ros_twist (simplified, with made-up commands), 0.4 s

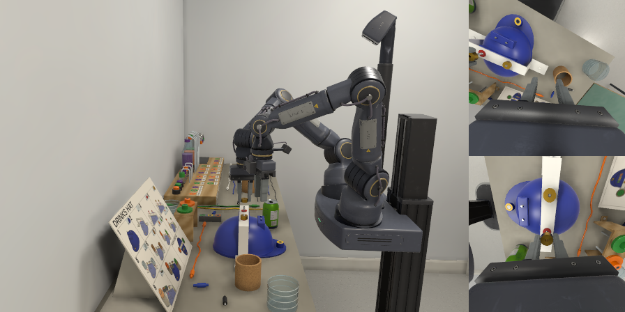R 461 77 177, 0 1 -100, 99 17 0, 25. L 406 277 254, 0 1 -100, -37 93 1, 38. Base. Camera 437 1487 648, 4 -98 -22, -100 -5 2

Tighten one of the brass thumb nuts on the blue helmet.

right_twist: {linear: {x: -0.001, y: -0.006, z: -0.024}, angular: {x: 0.00, y: 0.00, z: 0.00}}
right_gripper: {position: 0.000}
left_twist: {linear: {x: 0.000, y: 0.000, z: 0.000}, angular: {x: 0.00, y: 0.00, z: 0.00}}
left_gripper: {position: 0.038}
cmd_vel: {linear: {x: 0.000, y: 0.000}, angular: {z: 0.000}}
